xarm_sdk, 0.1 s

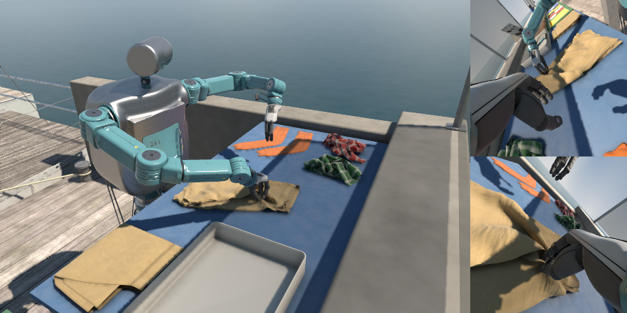R 574 78 28, 2 14 -99, 14 98 14, 2, tips 16 38 124, 22 54 125, 5 54 125. L 451 354 152, 0 0 -100, -44 90 0, 40, tips 15 -19 124, 21 -74 125, 4 -74 125. Base. Camera 1141 -831 752, -53 71 -46, 81 59 -3
right.set_servo_cartesian([574.5, 77.9, 28.5, 172.1, 0.1, 171.8])
right.set_gripper_position(14)
right.move_thumb(15.8, 37.6, 123.8)
right.move_index(21.6, 54.3, 125.5)
right.move_middle(4.9, 54.1, 125.0)
left.set_servo_cartesian([451.2, 354.3, 152.3, -179.8, 0.0, -154.0])
left.set_gripper_position(354)
left.move_thumb(15.5, -19.3, 124.2)
left.move_index(21.1, -74.4, 125.4)
left.move_middle(3.8, -74.2, 124.9)
base.move(0.0, 0.0, 0.0)

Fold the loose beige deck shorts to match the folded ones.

right.set_servo_cartesian([574.5, 78.0, 28.5, 172.1, 0.1, 171.8])
right.set_gripper_position(232)
right.move_thumb(14.8, 25.6, 124.8)
right.move_index(20.6, 68.4, 125.5)
right.move_middle(3.9, 69.1, 125.0)
left.set_servo_cartesian([451.1, 354.3, 152.6, -179.8, 0.0, -154.0])
left.set_gripper_position(352)
left.move_thumb(15.5, -19.0, 124.2)
left.move_middle(3.7, -74.1, 125.0)
base.move(-0.1, 0.0, 0.0)
